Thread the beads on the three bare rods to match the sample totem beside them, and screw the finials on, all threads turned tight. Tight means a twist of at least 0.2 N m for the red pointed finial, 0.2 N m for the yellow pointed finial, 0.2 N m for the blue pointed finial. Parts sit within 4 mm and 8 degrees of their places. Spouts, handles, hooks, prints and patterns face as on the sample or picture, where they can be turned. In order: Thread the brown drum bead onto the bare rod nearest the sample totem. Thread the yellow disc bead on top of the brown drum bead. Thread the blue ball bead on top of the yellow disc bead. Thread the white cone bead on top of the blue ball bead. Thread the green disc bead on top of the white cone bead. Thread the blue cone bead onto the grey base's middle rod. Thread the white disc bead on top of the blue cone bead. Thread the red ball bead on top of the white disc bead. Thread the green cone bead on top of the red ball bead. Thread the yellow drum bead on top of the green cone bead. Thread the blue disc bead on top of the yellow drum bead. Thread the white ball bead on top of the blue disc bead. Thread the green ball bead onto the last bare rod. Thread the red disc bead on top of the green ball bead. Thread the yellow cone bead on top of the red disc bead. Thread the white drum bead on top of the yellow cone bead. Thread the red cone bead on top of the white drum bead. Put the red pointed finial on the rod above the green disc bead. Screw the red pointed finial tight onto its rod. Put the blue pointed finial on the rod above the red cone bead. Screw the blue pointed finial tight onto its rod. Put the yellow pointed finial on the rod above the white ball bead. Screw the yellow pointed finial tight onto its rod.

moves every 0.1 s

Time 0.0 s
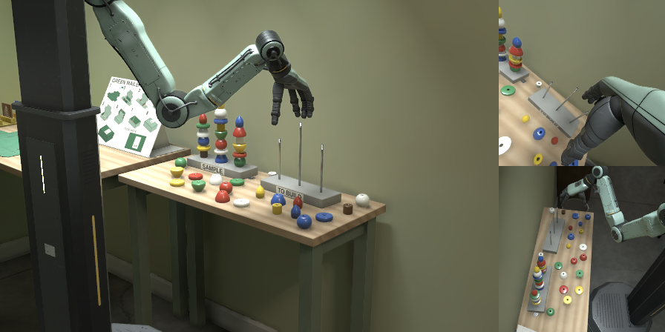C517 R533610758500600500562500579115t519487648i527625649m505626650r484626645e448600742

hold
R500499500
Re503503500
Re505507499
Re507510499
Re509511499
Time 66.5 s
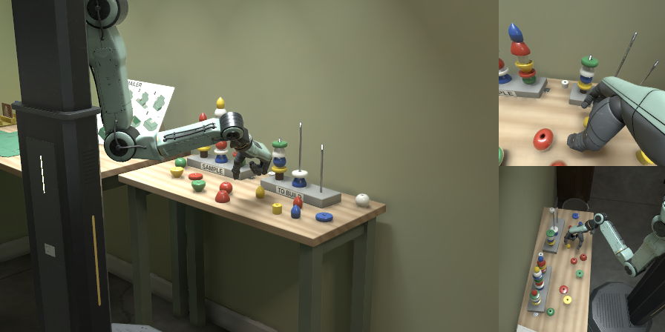C517 R501663783478590538586500551044t520512649i519599650m508552590r487548580e406628749

R467508515500483500500
R472510513500488501500
R480509510501493501500
R489506505
R496502501500499500500
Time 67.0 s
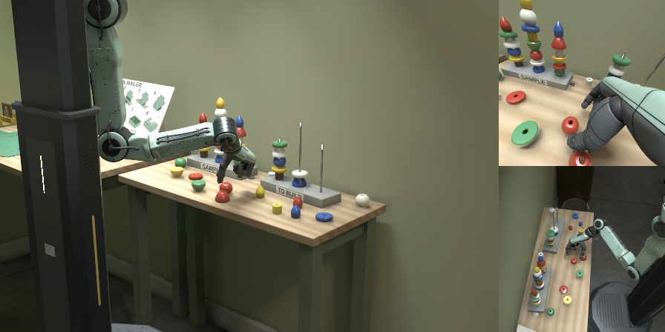C517 R488668789471590533574500567044t520512649i519599650m508552590r487548580e400629750

R500500500
hold
R500501501t499502500i500499500
R498506502t499505500i500496500
R496513504t500505500
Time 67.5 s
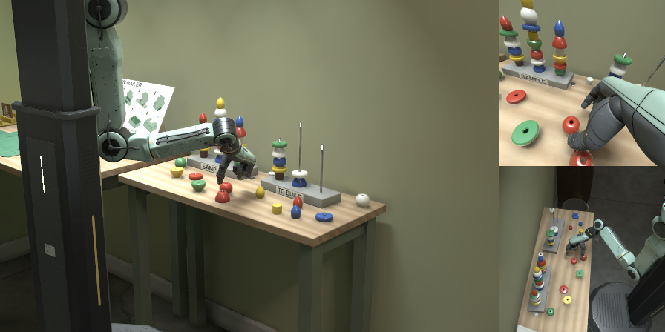C517 R488669789471590532574500567041t519514649i519598650m508552590r487548580e400629750

R494517506t500505500i500496500
R493518506t500504500i500495500
R495515505t500504500i500494500
R497511503t500504500i500494500
R498506502t500504500i500493500
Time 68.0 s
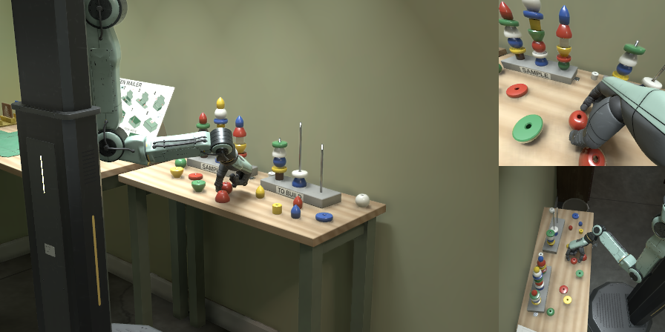C517 R485677792471590533574500567031t519521649i519590650m508552590r487548580e396629750

R499503501t500504500i500493500
Rt501504500i501493500
Rt501505500i501496500
Rt501506499i501492498m500500499r500500499
Rt501513497i502486496m500500496r500500497
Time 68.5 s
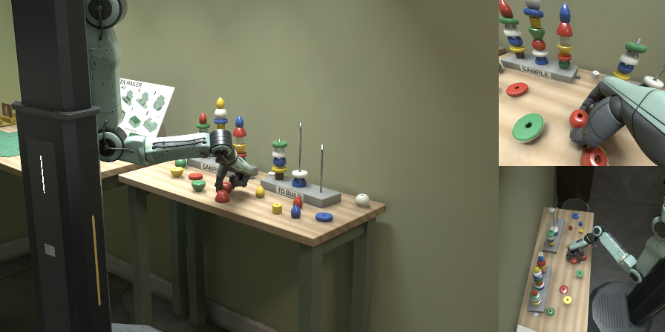C517 R485678792471590533574500567024t520524649i520583650m508552589r487548579e396628750

R500498500t501518496i503481495r500500496
R502489499500501500500t501519496m500500496r500500496
R506478498500503500500m500500496r500500496
R514468494500507500500t502519496m500500496r500500497
R521461491500512500500m500500496r500501497
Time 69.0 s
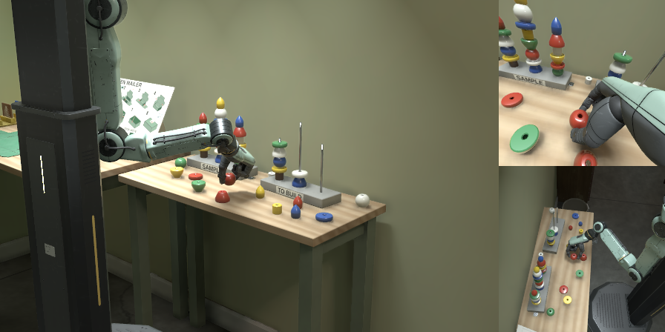C517 R489667790474590535579500561023t519525648i521582650m508552582r487548573e397629750

R526460489500515500500m500500496r500501497
R528463488500516500500
R529466488500517500500t503518496i502482495m500500497r500501497
R529468489500517500500
R529471489500517500500m500501498r500501498
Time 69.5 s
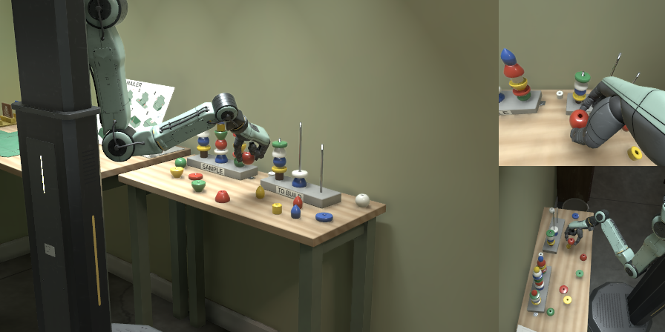C517 R505648784486590541595500533023t519525648i520582650m508552577r487550569e405628750

R529472489500517500500
R528473490500517500500m500502499r500502499
R529472491500517500500
R530472491500517499500
R531471491500517499500
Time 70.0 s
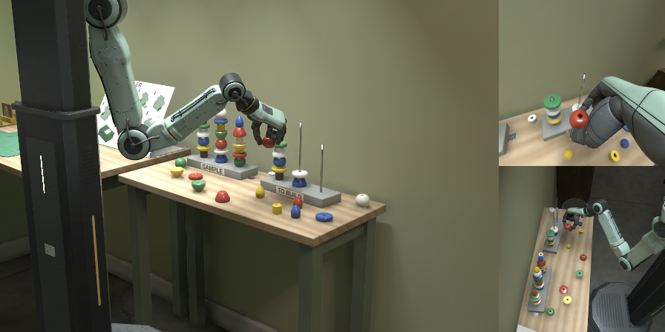C517 R522633778500590544600500500024t519525648i520582650m508554576r487552568e416627750

R532470492500517500500
R533469493499517500500
R534467496499516500500
R532467499500513500500
R525471504500509499500
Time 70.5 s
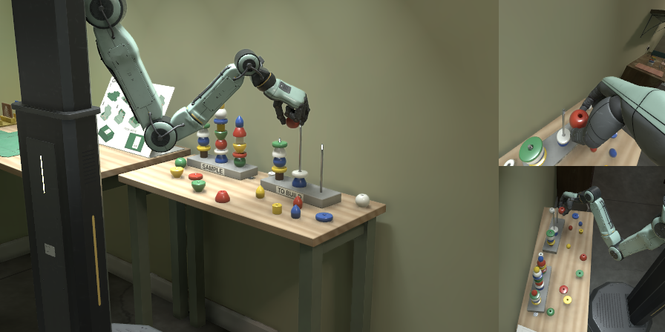C517 R541615776512590543596500472024t519525648i520582650m508554576r487552568e436622752

R516478507499505499500
R506488505
R501496502
hold
hold
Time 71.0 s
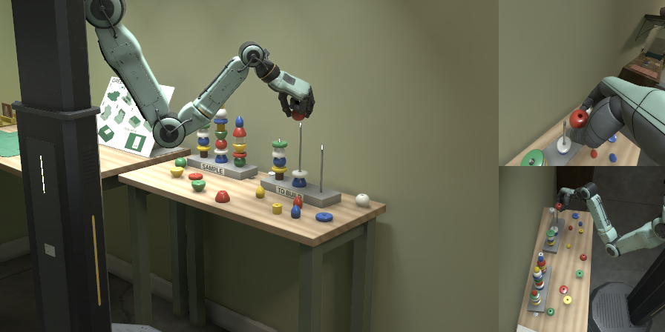C517 R544611778514590541595500469024t519525648i520582650m508554576r487552568e442619754

R502500507
R505500514
R506501517
R505503517
R504504512
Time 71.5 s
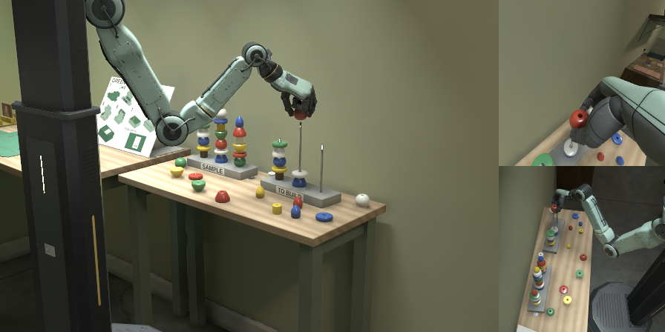C517 R546613785513590541595500469024t519525648i520582650m508554576r487552568e443618756

R502505506
R501505502
R500506500501500500500
R499507500
R499509500t503519497i502482496
